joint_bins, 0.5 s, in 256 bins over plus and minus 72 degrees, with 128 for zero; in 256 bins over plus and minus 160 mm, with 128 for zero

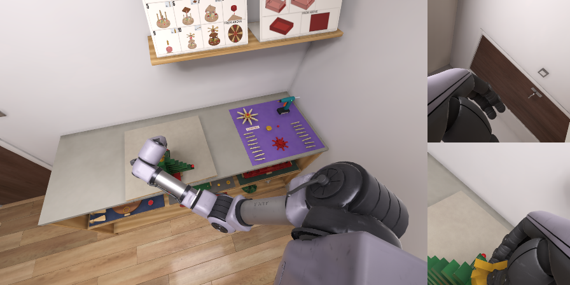R joints 25 -10 79 -34 -75 41, 605 -260 299, 1 -1 -100, 78 -63 1, 4, tips 14 36 124, 21 53 125, 5 57 125, -12 43 56, -28 40 51. L joints -14 9 135 0 -40 0, 478 295 445, 69 8 -72, -73 12 -67, 42, tips 15 -18 124, 23 -76 125, 5 -75 125, -13 -76 122, -34 -76 109. Torso joints 745. Base. Head -60 58. Camera 194 -60 994, 27 -46 -84, -87 -50 0

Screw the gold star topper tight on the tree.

134 125 114 113 117 162 0 128 128 128 128 128 128 128 128 128 128 128 128 128 128 128 128 128 128 128 128 128 112 128 128 128 128 128 128 128 128 128 128 128 128 128 128 128 128 128 128 128 128 128
